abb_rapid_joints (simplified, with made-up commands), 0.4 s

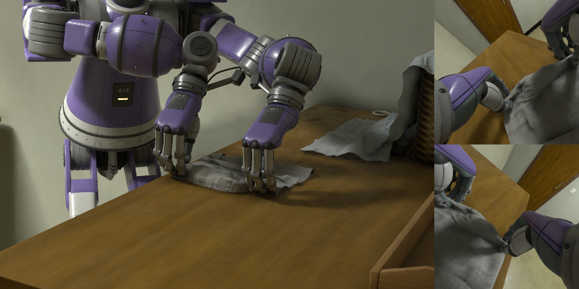R joints 122 6 -97 76 -120 97 -71, 603 5 947, -1 1 -100, 76 -65 -1, 1, tips 15 37 125, 21 54 126, 3 52 126, -13 47 122. L joints 107 15 -51 38 73 -70 -35, 720 114 947, 1 2 -100, -66 75 1, 1, tips 15 -38 124, 21 -56 125, 4 -51 125, -12 -47 122. Torso joints 393. Camera 1827 -322 1327, -92 30 -25, 30 95 4
T_ROB_R: MoveAbsJ [122.3,6.1,-96.7,75.6,-119.7,97.2,-70.7], v10, fine, tool0;
T_ROB_R: g_MoveTo 0.9;
T_ROB_R: Set_thumb [15.1,37.3,124.8];
T_ROB_R: Set_index [20.9,53.9,125.9];
T_ROB_R: Set_middle [3.4,52.5,126.0];
T_ROB_R: Set_ring [-12.7,47.4,122.0];
T_ROB_L: MoveAbsJ [106.6,15.0,-50.9,38.2,73.3,-69.5,-35.2], v10, fine, tool0;
T_ROB_L: g_MoveTo 1.1;
T_ROB_L: Set_thumb [15.3,-37.6,124.1];
T_ROB_L: Set_index [20.8,-56.0,125.2];
T_ROB_L: Set_middle [4.1,-51.3,125.3];
T_ROB_L: Set_ring [-12.4,-47.2,121.9];
Set_torso [392.9];

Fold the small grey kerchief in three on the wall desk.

T_ROB_R: MoveAbsJ [124.1,5.9,-95.4,77.1,-118.1,99.6,-70.3], v80, fine, tool0;
T_ROB_R: g_MoveTo 0.0;
T_ROB_R: Set_thumb [15.1,48.4,122.9];
T_ROB_R: Set_index [21.1,45.8,124.1];
T_ROB_R: Set_middle [4.3,46.3,125.0];
T_ROB_R: Set_ring [-12.6,47.9,122.0];
T_ROB_L: MoveAbsJ [107.7,17.5,-51.7,42.0,74.5,-71.8,-33.1], v60, fine, tool0;
T_ROB_L: g_MoveTo 0.0;
T_ROB_L: Set_thumb [15.3,-43.1,124.3];
T_ROB_L: Set_index [20.9,-47.9,124.9];
T_ROB_L: Set_middle [4.1,-46.3,125.3];
T_ROB_L: Set_ring [-12.4,-46.5,121.8];
Set_torso [393.8];
